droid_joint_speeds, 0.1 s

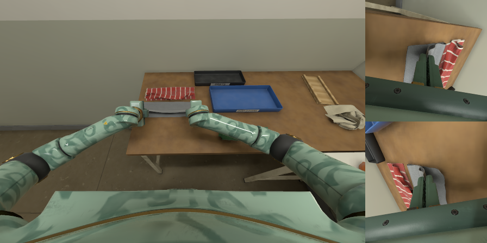R joints 48 20 -71 101 33 -98 10, 527 -58 32, 68 0 -73, -73 -3 -68, 2. L joints 37 41 -57 112 32 -83 -4, 525 202 32, 69 1 -73, 73 0 69, 2. Torso joints 324. Base. Head 0 58. Camera 141 0 545, 53 0 -85, 0 -100 0

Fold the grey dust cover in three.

[-0.08, 0.03, -0.10, 0.03, -0.27, 0.09, 0.09, 0.97, -0.11, 0.02, -0.03, 0.03, -0.27, 0.11, 0.07, 0.98, 0.000, 0.000, 0.000, 0.00, 0.00, 0.00]
